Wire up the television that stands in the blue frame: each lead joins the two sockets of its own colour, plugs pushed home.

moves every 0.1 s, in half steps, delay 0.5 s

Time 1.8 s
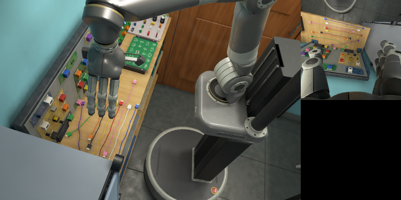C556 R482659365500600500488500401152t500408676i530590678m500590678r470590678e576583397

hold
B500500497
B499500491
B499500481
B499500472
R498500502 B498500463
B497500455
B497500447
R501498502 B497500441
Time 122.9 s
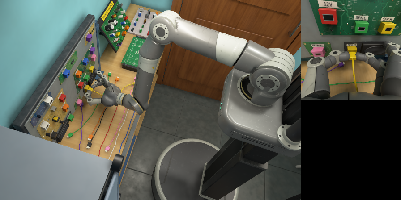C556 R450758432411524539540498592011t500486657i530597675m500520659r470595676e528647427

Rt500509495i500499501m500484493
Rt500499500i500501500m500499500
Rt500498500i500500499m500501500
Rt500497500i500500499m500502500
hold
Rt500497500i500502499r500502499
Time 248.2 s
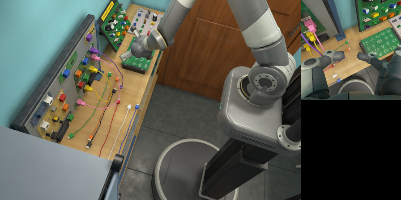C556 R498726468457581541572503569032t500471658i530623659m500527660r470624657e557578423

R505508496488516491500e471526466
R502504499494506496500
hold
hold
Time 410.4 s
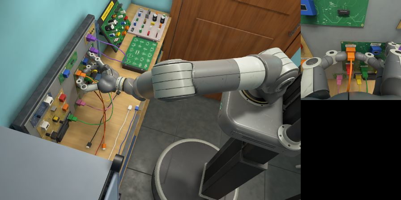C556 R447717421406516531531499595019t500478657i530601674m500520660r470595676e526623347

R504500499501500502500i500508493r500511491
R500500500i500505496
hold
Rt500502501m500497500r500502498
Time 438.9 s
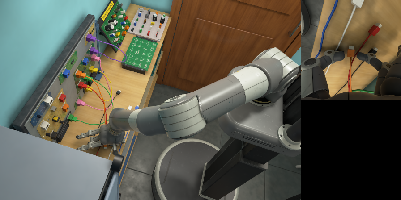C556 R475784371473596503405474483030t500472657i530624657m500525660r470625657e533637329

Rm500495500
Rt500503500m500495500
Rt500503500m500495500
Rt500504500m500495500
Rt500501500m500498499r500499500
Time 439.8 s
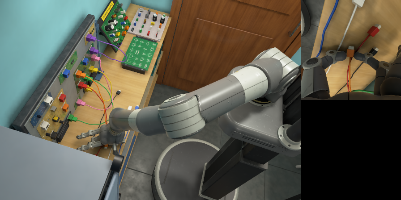C556 R475784372473596503405474483017t500477657i530624657m500518660r470625657e533637329

R499486498i500492506r500492506
R502478499i500492506r500492505e507486491
R503472501i500492505r500492505e509478490
R503474501i500492505r500492505e508478493
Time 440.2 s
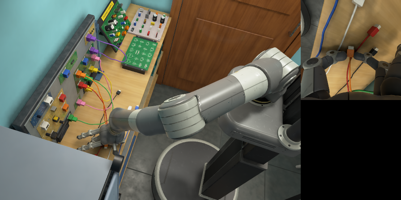C556 R475784372473596503405474483015t500478657i530622660m500516660r470621659e533637329

R504480499i500492505r500492505
R502490499i500492505r500492504
Ri500493504r500491504
Ri500496502r500493504
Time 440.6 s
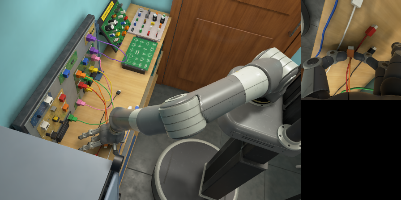C556 R475782371472596503405473482014t500479657i530613666m500516660r470613666e534635328

hold
hold
Ri500498500
hold
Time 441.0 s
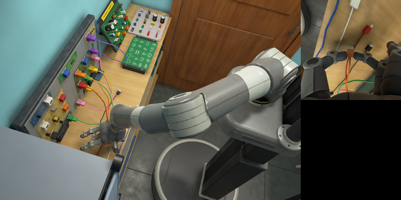C556 R476777371472596503405473483014t500479657i530604672m500516660r470603672e535631327

R501498502i500497501
hold
hold
hold
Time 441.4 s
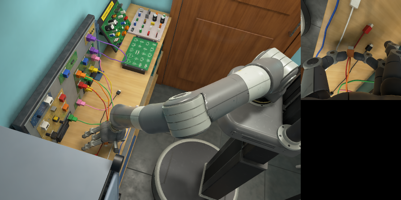C556 R476777371472596503405473483014t500479657i530597675m500516660r470595677e535631327

R499486498499502498500
R501470497495504498500
R503456497487512494500
R506448493480520492500e490436542
R505442490471528496500e491432550
R506442487464536500500e490430561
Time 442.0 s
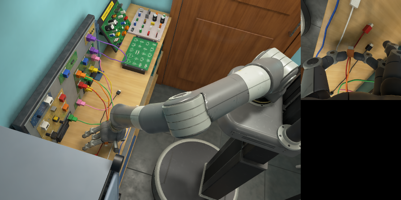C556 R476777372472596503405473483014t500479657i530595676m500516660r470595677e535631327

R506448487463540505500e492438560
R503452490463542509500e495448557
R500456489464542513500e497460550
R499460492466542517500e497470544
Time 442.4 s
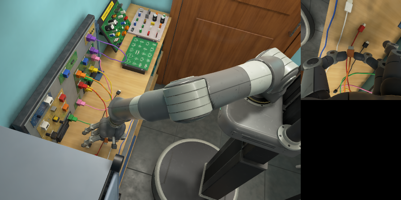C556 R476768370475597497403475494014t500479657i530595676m500516660r470595677e534620333

R496464495467540521500e495480540
R492468496468540522500e492490537
R489470498470538524500e490498531
R487472500473538525500e489506528
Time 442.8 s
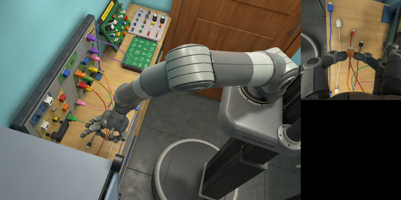C556 R477756367468592479408474529014t500479657i530595676m500516660r470595677e533606345

R486476503474538527500e485514529
R482478504474536529500e481524528
R479480506476536532500e476536528
R475482507478536534500e474544529
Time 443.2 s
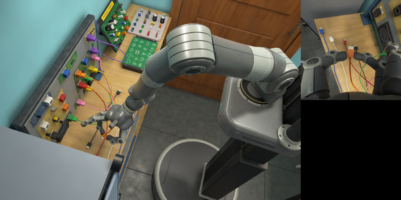C556 R476747365446579471427474563014t500479657i530595676m500516660r470595677e532601354

R474486510481534535500e471556532
R470486511482534538500e469566533
R467488514484536542500e469578533
R463492516486538543500e473588525
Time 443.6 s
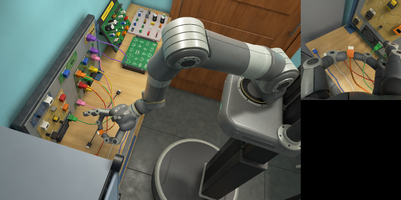C556 R472741366425561476454477586014t500479657i530595676m500516660r470595677e529603360

R459496517491538544500
R457496518495538544500
R456498518498538546500
R454500519502540546500
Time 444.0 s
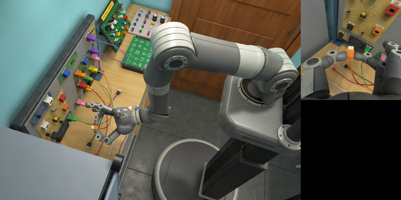C556 R467737368409540489481482596014t500479657i530595676m500516660r470595677e524613366

R456502518504538541500
R459504515507536536500
R461504514509532531500
R461502514509526524500
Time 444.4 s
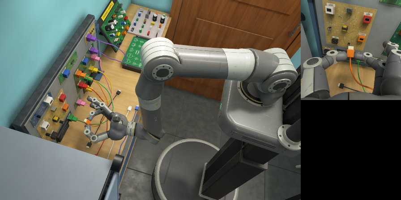C556 R457734373402505519518490598014t500479657i530595676m500516660r470595677e519632371

R464500511505518515500
R470500507503510508500
R482500504
hold
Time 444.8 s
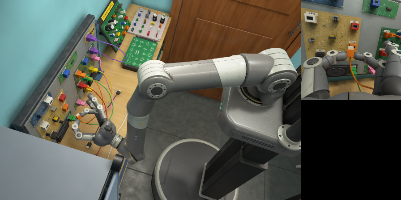C556 R448733378413478543545496589014t500479657i530595676m500516660r470595677e519655369

hold
hold
R491496505503500501500
R484494510504500505500t500503499i500499500m500493497
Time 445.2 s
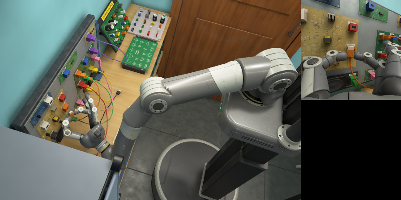C556 R440733381427461557562500579014t500479657i530595676m500516660r470595677e522669366

R485494512m500494497
R487494511i500501500r500501499
R486492509t500502500i500503499r500503498
R488494509i500504498m500495498r500504498
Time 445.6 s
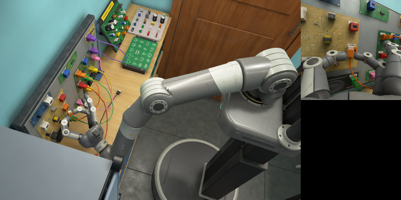C556 R439733382427461557561500579014t500479657i530595676m500516660r470595677e522669367

R488494509i500504498m500495499r500505498
R491496505i500505498r500504498
R504500499i500504498r500504498
R516504490i500503498r500503498
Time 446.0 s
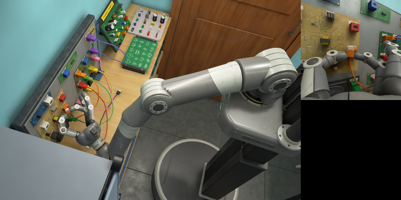C556 R436732384428459556561500579014t500479657i530595676m500516660r470595677e522671367

R515504488i500503498m500496499r500503498
Ri500504498r500504498
Ri500504498m500496498r500504498
hold
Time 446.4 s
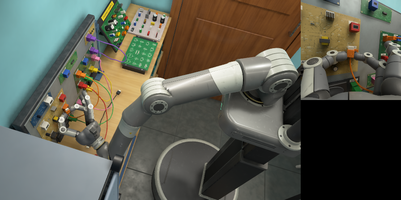C556 R436731384427459555561500579014t500479657i530599674m500516659r470600674e522671368

hold
R503502501491498486500m500494497
R505504502480498473500t500504498i500497502m500492496r500497502e479422523
R507502502476498468500i500494503m500491496r500495503
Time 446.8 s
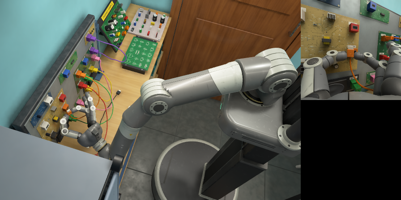C556 R438732382428459556561500579015t500479657i530603672m500516661r470603672e522671367

R507504502475496467500t500505498i500493504r500494503
R507504502474496465500i500494503
R507504502474498463500i500494503r500496502
R507504502474498463500r500495502
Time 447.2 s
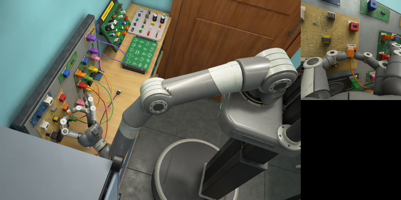C556 R438733383426464556561500579015t500479657i530606671m500517661r470606671e521667367

R505504502474496465500
R505504502474496465500
R507504502474496463500e513428559
R507504502475496462500
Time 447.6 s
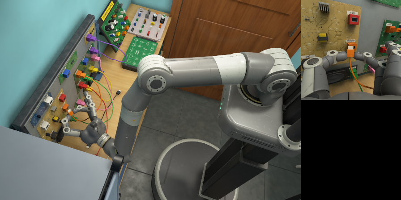C556 R439734383419495559559500581013t500479657i530600674m500516661r470600674e518647374

R505506502475496462500
R507506502476498464500e521452558
R504504501479498467500
R499504503486498480500
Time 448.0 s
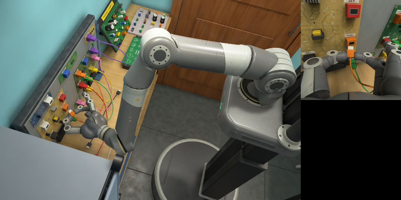C556 R441736383421528554557500582013t500479657i530596676m500516661r470596676e519629385

R491504503
R482504504
R477498506
R485492505
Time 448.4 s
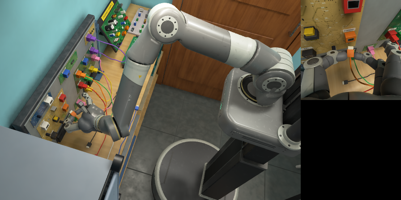C556 R443738383432558545555500584013t500479657i530596676m500516661r470595676e523616397

R495488504
R502488499500498500500
R504490499500496500500
R501490502500496500500
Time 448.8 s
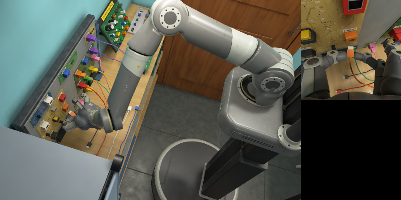C556 R441739384437566540554500584013t500479657i530596676m500516661r470595676e524615401

R499488503500496500500
R499486503500494500500
R501488502501494504500
R501494502507496514500
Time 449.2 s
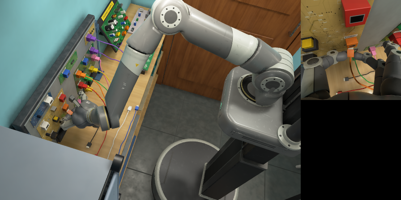C556 R439737384437567540553500585013t500479657i530596676m500516661r470595676e524614401

R499498503513496525500
R500502500517496530500e483538483
R501500502518496532500
R501498502515496531500
